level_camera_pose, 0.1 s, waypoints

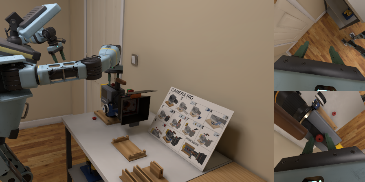R -124 379 1378, 0 100 0, -100 0 -2, 37. L -540 304 1645, 28 94 17, -35 27 -90, 70. Base. Camera 1474, 2 29 96, 100 -6 0
R469595595500600500400500498037 L365576661528594517465527410070 B500500500

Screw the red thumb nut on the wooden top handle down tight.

R469595595500600500419500441037 L365576661527595517465526410070
